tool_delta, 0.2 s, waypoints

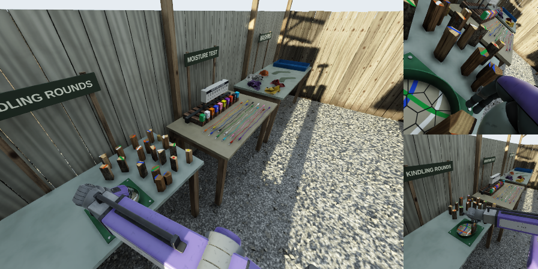R -399 764 451, -2 100 -1, 58 2 82, 55, tips 15 12 122, 23 82 123, 6 82 123, -9 31 74, -18 31 65. Base. Head -52 37. Camera 893, 0 61 80, 100 0 0

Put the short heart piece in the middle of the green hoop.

R502511461500500500499t500501500i500500500m500500500r500501504l500501504 B499500499
